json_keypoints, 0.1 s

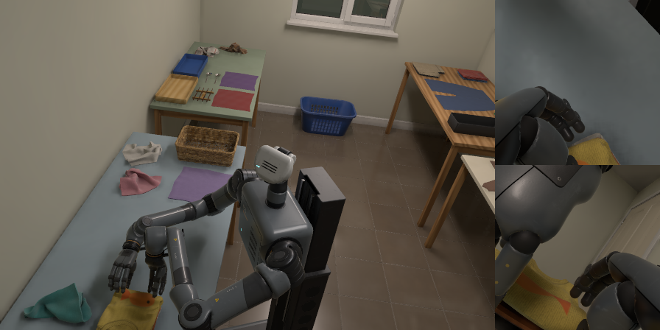R 563 -58 877, 26 65 -72, 30 65 70, 42, tips 17 17 124, 26 76 125, 6 76 125, -15 76 121. L 452 -12 878, 26 65 -72, 25 67 70, 42, tips 17 -18 123, 26 -76 124, 6 -76 124, -15 -76 121. Base. Camera 506 933 2098, -28 -77 -57, -95 29 9
{"right": {"points": [531.9, -135.5, 963.2, 553.6, -77.8, 855.6, 572.4, -37.4, 899.1], "thumb": [17.1, 17.3, 124.0], "index": [26.2, 75.9, 124.8], "middle": [5.6, 76.2, 125.0], "ring": [-15.2, 76.0, 121.2]}, "left": {"points": [420.1, -89.0, 963.9, 459.2, 9.2, 899.3, 443.9, -32.4, 856.3], "thumb": [17.1, -17.7, 123.3], "index": [26.2, -76.2, 124.4], "middle": [5.6, -75.7, 124.5], "ring": [-15.2, -76.4, 121.2]}, "base": [0.0, 0.0, 0.000]}

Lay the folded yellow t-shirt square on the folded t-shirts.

{"right": {"points": [526.6, -147.2, 967.8, 548.4, -89.4, 860.4, 567.1, -49.2, 903.7], "thumb": [16.8, 17.0, 123.9], "index": [26.3, 75.8, 124.8], "middle": [5.6, 76.1, 125.1], "ring": [-14.8, 76.1, 121.2]}, "left": {"points": [413.9, -101.3, 969.0, 452.9, -3.1, 904.2, 437.8, -44.5, 861.5], "thumb": [17.0, -17.9, 123.3], "index": [26.5, -76.5, 124.4], "middle": [5.6, -75.5, 124.4], "ring": [-15.7, -76.5, 120.8]}}
